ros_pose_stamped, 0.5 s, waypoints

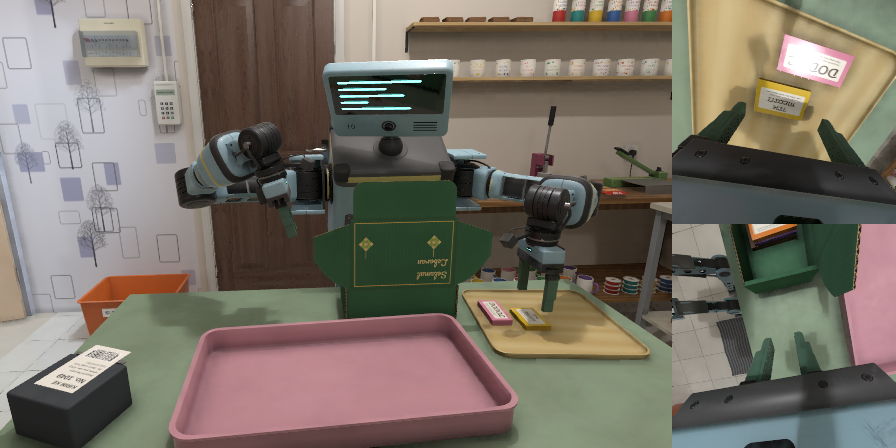R 445 -287 204, 0 28 -96, 100 0 0, 30. L 552 245 65, 0 -1 -100, -100 4 0, 101. Base. Camera 1382 -257 472, -96 7 -27, 8 100 -1
right_pose: {position: {x: 0.4449, y: -0.2871, z: 0.2035}, orientation: {x: -0.698, y: -0.701, z: -0.102, w: 0.101}}
right_gripper: {position: 0.0298}
left_pose: {position: {x: 0.5516, y: 0.2448, z: 0.0654}, orientation: {x: 0.694, y: -0.720, z: 0.005, w: 0.005}}
left_gripper: {position: 0.1014}
base: {forward: 0.0000, left: 0.0000, turn_left: 0.000}

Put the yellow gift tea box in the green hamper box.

right_pose: {position: {x: 0.4451, y: -0.2871, z: 0.2032}, orientation: {x: -0.698, y: -0.701, z: -0.102, w: 0.101}}
left_pose: {position: {x: 0.5575, y: 0.2440, z: 0.0162}, orientation: {x: 0.687, y: -0.726, z: 0.005, w: 0.005}}
base: {forward: 0.0001, left: 0.0000, turn_left: 0.000}
